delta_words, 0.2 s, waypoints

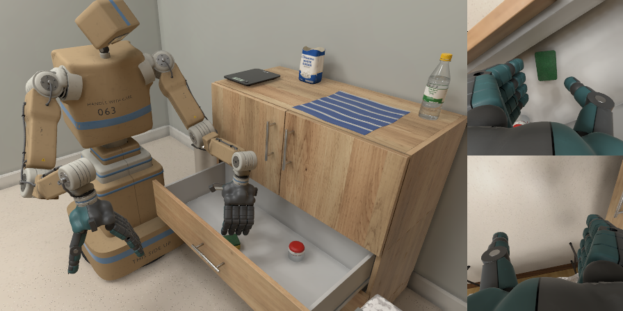R -382 754 746, 15 98 -13, 90 -8 43, 156, tips 0 -96 181, 43 93 184, 14 93 184, -14 93 184, -43 93 184. L -4 882 1047, -16 98 -9, -20 5 98, 82, tips 0 55 180, 43 -53 183, 14 -53 183, -14 -53 183, -43 -53 183. Camera 1013, 0 49 87, 100 0 0

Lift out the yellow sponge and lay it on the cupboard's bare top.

R left 1 tipaway 0t500500500i500500500m500500500r500500500l500500500 L left 4 down 19 away 2 tipaway 1 ccw 5 open 1t500500500i500500500m500500500r500500500l500500500
